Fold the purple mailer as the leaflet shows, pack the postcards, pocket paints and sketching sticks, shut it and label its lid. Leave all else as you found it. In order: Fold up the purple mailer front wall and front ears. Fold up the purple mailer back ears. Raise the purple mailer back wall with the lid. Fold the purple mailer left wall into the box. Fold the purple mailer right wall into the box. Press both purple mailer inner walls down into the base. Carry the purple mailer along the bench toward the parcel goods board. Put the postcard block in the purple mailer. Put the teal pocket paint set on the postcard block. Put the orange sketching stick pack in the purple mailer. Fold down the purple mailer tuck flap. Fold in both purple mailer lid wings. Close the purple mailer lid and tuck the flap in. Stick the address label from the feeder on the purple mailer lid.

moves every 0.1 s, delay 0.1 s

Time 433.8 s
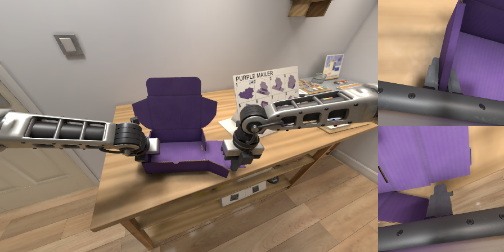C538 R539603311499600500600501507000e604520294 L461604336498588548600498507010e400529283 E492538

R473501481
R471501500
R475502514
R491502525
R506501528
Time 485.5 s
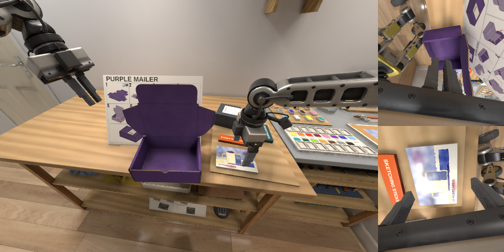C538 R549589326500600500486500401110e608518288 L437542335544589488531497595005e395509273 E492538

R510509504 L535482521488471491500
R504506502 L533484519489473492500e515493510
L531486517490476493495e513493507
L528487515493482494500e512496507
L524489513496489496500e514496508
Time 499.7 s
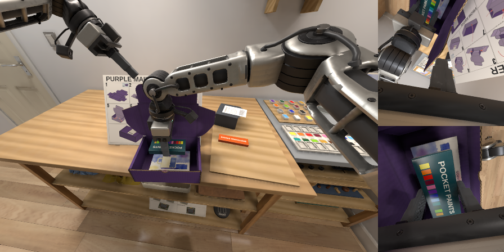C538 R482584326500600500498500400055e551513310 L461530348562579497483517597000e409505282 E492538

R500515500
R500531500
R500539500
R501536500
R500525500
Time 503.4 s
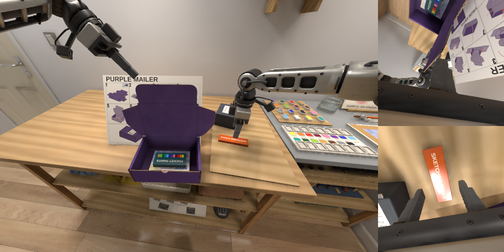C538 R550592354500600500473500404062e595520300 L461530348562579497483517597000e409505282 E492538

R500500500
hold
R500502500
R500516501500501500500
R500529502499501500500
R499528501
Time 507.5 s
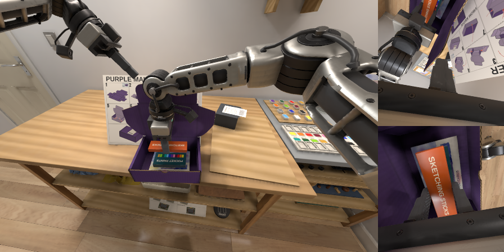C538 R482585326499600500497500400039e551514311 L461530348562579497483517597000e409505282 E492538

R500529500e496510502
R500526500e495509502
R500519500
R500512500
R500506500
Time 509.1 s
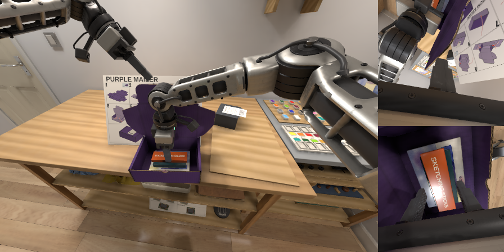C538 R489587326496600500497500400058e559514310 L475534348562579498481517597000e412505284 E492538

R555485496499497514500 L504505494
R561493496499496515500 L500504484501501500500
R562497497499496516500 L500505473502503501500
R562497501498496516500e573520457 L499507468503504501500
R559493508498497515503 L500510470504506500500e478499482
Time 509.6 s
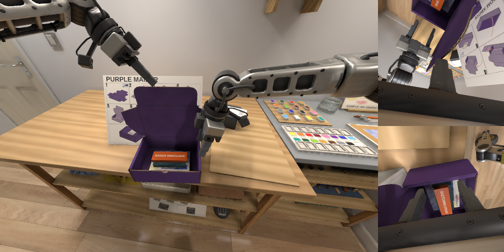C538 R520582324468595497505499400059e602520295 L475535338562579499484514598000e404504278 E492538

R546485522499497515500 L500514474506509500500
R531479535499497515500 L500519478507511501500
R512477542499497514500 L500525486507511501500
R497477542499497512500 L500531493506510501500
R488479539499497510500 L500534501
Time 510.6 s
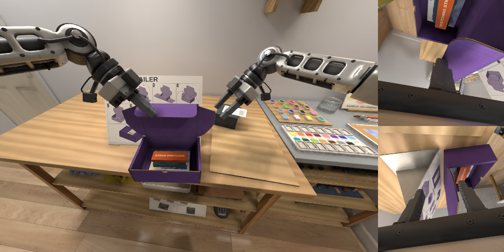C538 R527563353439579492512500401062e600524297 L476556331562578498503500600000e396513276 E492538

R500500500 L500514517
L500508513e508500507
L499493496
L499476480
L496461484
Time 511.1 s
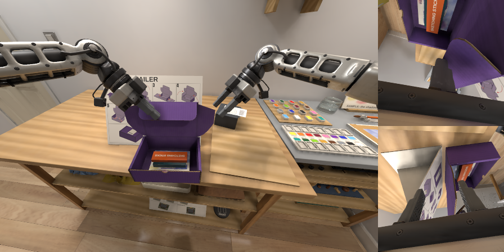C538 R527564353439579492512500401062e600524297 L475556333562579498503500600000e396512276 E492538

L491456499500500501513
L474472508501502500500
L457493509501504500513
L446506509501504500500e487508491
L447510511502504500512
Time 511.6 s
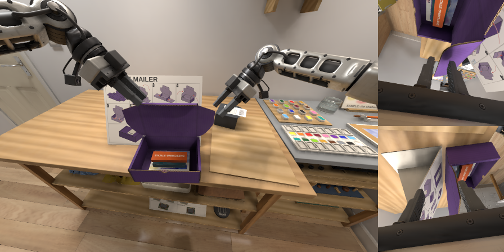C538 R527563353439579492512500401062e600524297 L462543333561579497506499600026e393511272 E492538

L450514513502504500500
L453519517502504501513
L463526524502504501500
L477531531502505500513
L493531536501504500500
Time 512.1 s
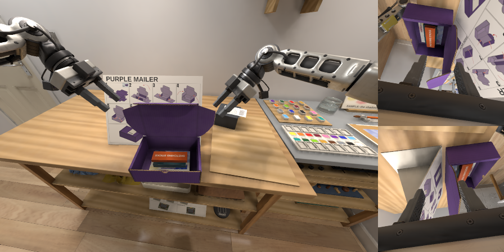C538 R527564353439579492512500401062e600524297 L438553343561579495514495599063e395519277 E492538

L504526538501503501500
L508518528502503501500
L506508513
hold
hold
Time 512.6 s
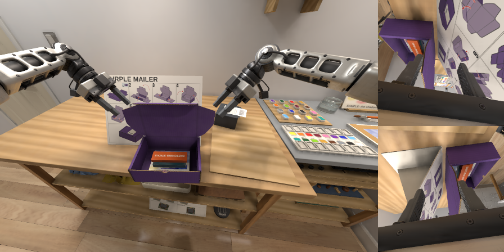C538 R527564353439579492512500401062e600524297 L439563356561579494519493598064e408524287 E492538

hold
hold
R496500501 L504500500499499500500
R492500503 L509501500
R492500502500499500500 L509501500
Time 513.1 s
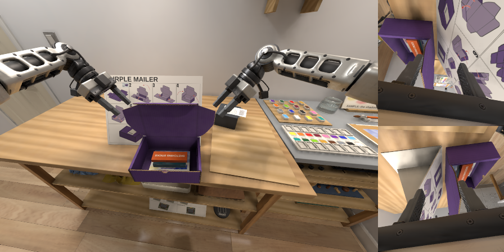C538 R526564354439579492512500401062e599524298 L440563356561579494518494598064e408524288 E492538

R495501500 L506500499
R497501493500501500500 L503500495
R498501487 L502500489500499500500
R499502484501502500500e512496490 L501501486500498500500
R498503485501504500500 L501502486500497499500
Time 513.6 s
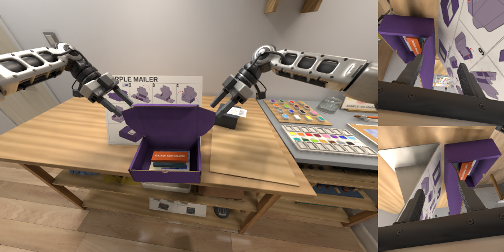C538 R524564350439579493511500401062e601523296 L442563352560580495517494598064e402523283 E492538

R497503484500505500500 L502503485500495499500e479494483
R496504484500506500500 L504503484500494499500e478495479
R492503483505507500500 L507502483504493499500
R489501484510508500500 L511501483508492499500
R484499486513506501500 L516499486511494498500
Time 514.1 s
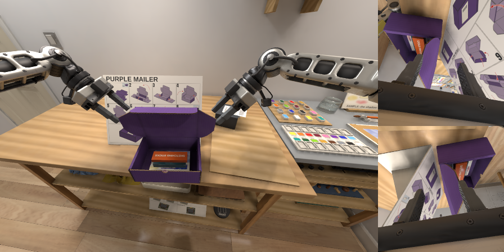C538 R522564341439579506500507400062e608522290 L443564344561579506506488599064e389521271 E492538

R480498490514504501500 L520499489511497498500
R478498494514501500500 L522498493512499499500
R477496497514499500500 L523496496512501500500
R478495501513496499500 L522496500510504501500
R480497501512492497496 L520497501510508502494
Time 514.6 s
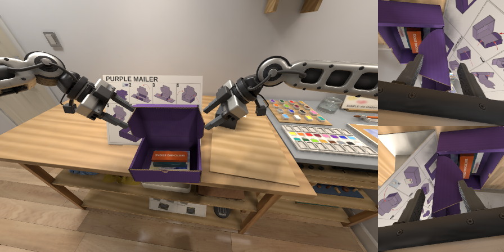C538 R512562338439576524499530405062e608519289 L453562340562576522505469595064e385520265 E492538

R487503493515492496500 L512504492514508503500
R495510482519494497500 L504511481518506503500
R499514477521497498500 L500514477521504501500e480507468
R500516479521499499496 L499516479521502500496
R499518482521500500500 L499518483521500499500
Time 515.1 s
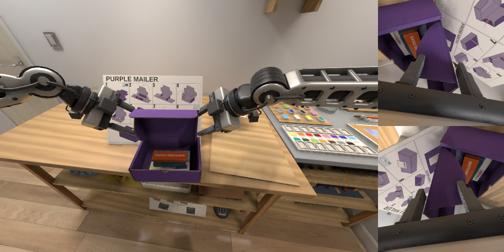C538 R508566332440569542511558420054e610521288 L457566333562569538516442580054e378523254 E492538

R499519483521500500500e507533499 L499518484521499498500
R499519486519501500500e505537501 L500518486518499498500
R500521491515501500500 L500519489515499499500
R500517495507497496500 L500516494507504504500e499503497
R501509499498491488497 L500508499498510512497e505487513
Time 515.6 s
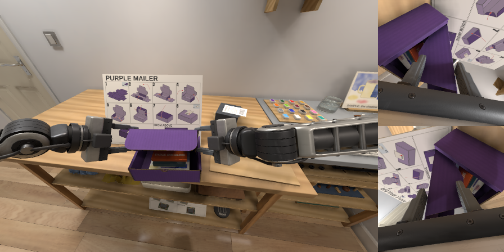C538 R508575324441552561512581442054e611534288 L457575325562552558515419557054e373529244 E492538

R501503502493488484500 L498501503493512517506e507482519
R501502502494492489500 L487491504495508511500
L478481504496502505511
L482471501490495506500
L493465497481489511504
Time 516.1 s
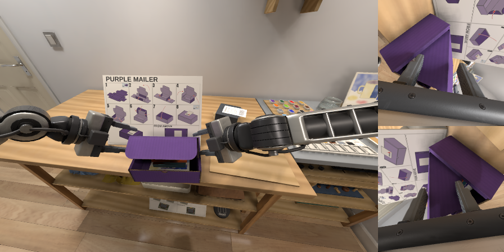C538 R508578324443565550532574440051e610527289 L451572327557569545536430561065e375524247 E492538

L502464493476485515500e520457526
L508467490475484516505e528452530
L517477487476484515500e536455533
L526489485476485515505
R500500500 L532499486475485515500
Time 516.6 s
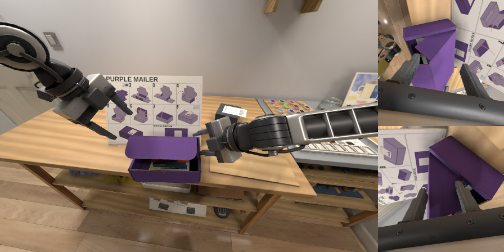C538 R508577324443565550532574440052e609527289 L455556321526594521528472592079e391501263 E492538

L535504489475485515505
L536508493476485514500
L535508496478487513500
L522506498486492508500
L508503499495497503500
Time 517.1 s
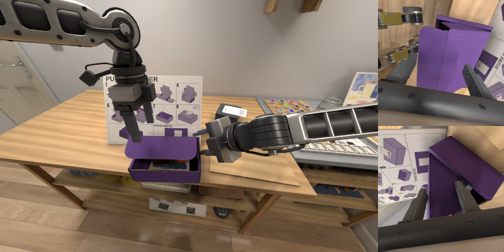C538 R508577324443565550532573440051e609526289 L474559317499598480503520598084e419496282 E492538

hold
hold
L500500501
hold
L499507501502501500497
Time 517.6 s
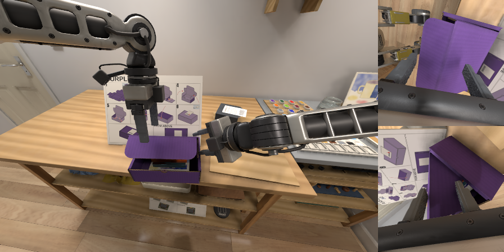C538 R508577324443565550532573440051e609526289 L474559317499598479502521598084e419496282 E492538

L498521501504501500500e495503500
L497527500504501499500e494505501
L498522499503501499493e495504501
L499516499508500500484
L500512500517499500500
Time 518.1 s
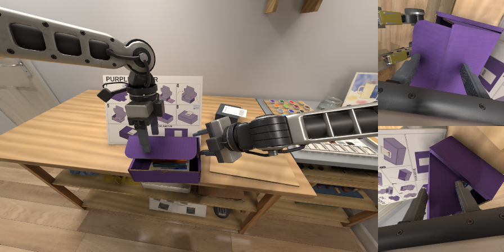C538 R508578324443565550532573440051e609527289 L473570317499599488504512599065e417497282 E492538

L500512501524500499488
L500511502526500499500
L500510504526500499490
L500509505526500499490
L500506503519500499494e506487492
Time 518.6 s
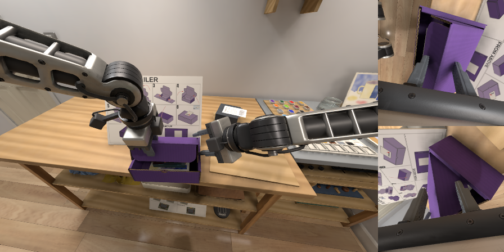C538 R508578324443565550532573440051e609527289 L473575318501594534504466594044e413490275 E492538

L501503502509500500500
L501501501502500500500
hold
hold
hold
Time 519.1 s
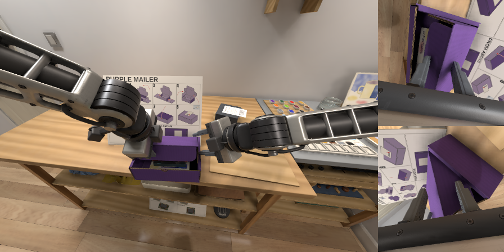C538 R508578324443565550532573440051e609527289 L473575318502591542504458591039e415488274 E492538

R513491502 L500506499503500500500
R526484505500499500497 L499512497506500500500
R535489517500498500500 L499516495507500500500
R537499530501497499496 L499516495505500500517
R537503536502494499500 L499515493500500500500
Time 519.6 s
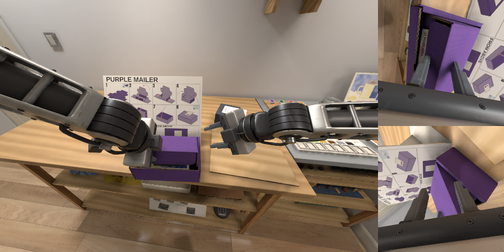C538 R523574333442565548535574442044e619526277 L473581316502587550504450587056e416489276 E492538

R537503536504491499496 L500514490494500500517
R538503536505491500500 L499514487488500501500
R539503536505491500500 L499514488484501501500e501504503
R539504537505490499496e501512500 L499515490482501501506
R540504538505489499500 L500514492482500501500
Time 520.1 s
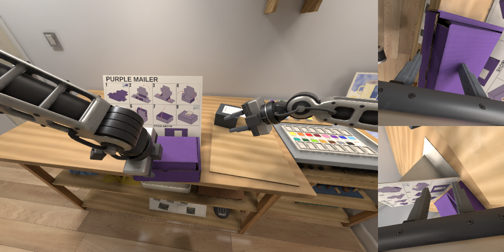C538 R542575351435562544543577453036e622530271 L472587311501595531505469595074e416492278 E492538

R541505539505489500497 L500512494485500500500
R541504539506489500500 L500510496492500500500
R539505537506490500497 L500501499
R537505535506492501500 L500486499
R534506532506493501497 L500476508498500496475
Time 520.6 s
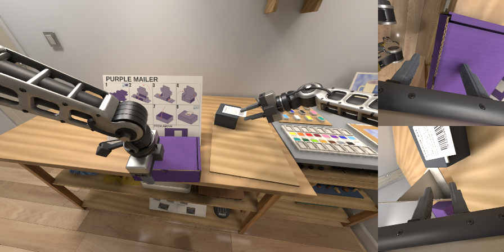C538 R565578372426557536549582471027e617536280 L473587309502598517505482598074e415494279 E492538

R531506529505494500500 L498475524495501489500
R525506525504496499500e478516526 L497480537493501483462
R519507520e480521520 L497484542492502482500
R515510512500501500500e484522513 L498487543492502482476
R508507506e491514507 L498491544492502481500
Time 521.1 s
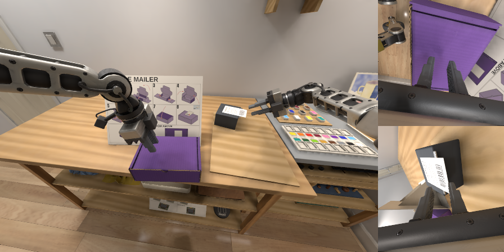C538 R575581382424555534551583477027e606545292 L472578327528596505504494600000e404506279 E492538

L497495538493502484500
L498498521497501491500
hold
hold
hold
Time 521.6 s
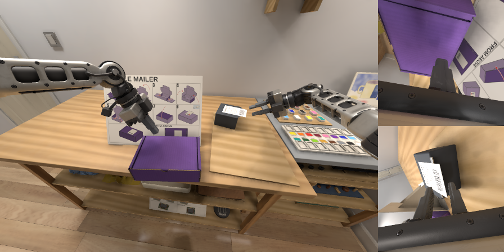C538 R576582382425556535550583477027e605546292 L471576337543590498505499600000e403514283 E492538

R491505504 L500501500500500500500
R483510508 L500500500
R483511508
R489507506
R493499504500500499500
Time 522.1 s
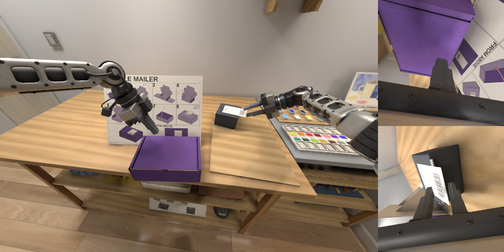C538 R570586385425556535551583477027e602547295 L471576337543590498505500600000e403514282 E492538

R494492503500500499487
R494489502500500500500
R496491502
R499497501
R502503499
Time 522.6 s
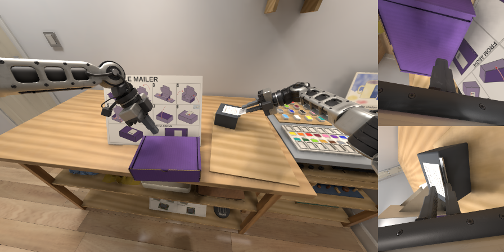C538 R567582387425556535551583477014e601546296 L471576337543590498505499600000e403514282 E492538

R503504499500500500486
hold
R499498501
R497490502
R493481503
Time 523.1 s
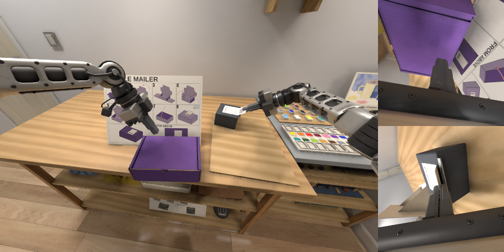C538 R568581386425556534551583477000e601546296 L471576337543590498505499600000e403514283 E492538

R487476506
R483476508
R481476508
R480475509
R481472508
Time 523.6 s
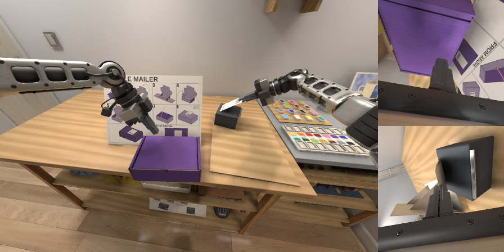C538 R559568390425556535551583477000e598540299 L471576337543590498505499600000e403514282 E492538

R485472507
R492481504
hold
hold
hold
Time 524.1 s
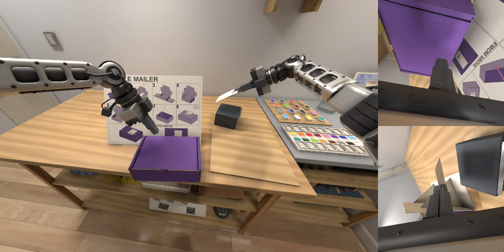C538 R555560392425556535551583477000e595537301 L471576337543590498505499600000e403514282 E492538

R497500486499501500500
R495499472499502499500
R494499465499503499500
R492499462497507497500
R489500459494512496500
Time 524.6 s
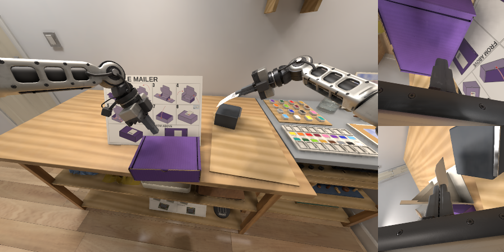C538 R552560377430560539552580469000e610537289 L471577337543590498505500600000e403514282 E492538

R486498456494515495500
R482499451494517495500
R478500447494519495500
R474501447494521496500
R470501450496521496500e502490496
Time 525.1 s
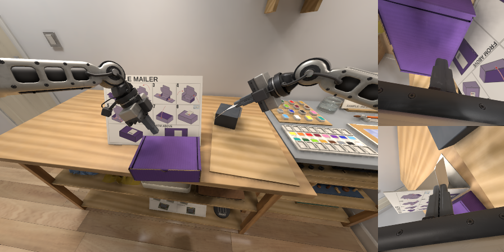C538 R543560353450569552545572447000e621532274 L471576337543590498505500600000e403514283 E492538

R466502453497521496500
R462503456498522497500
R458504462500523499500
R454503467502523500500
R452503473503522500500e427483562
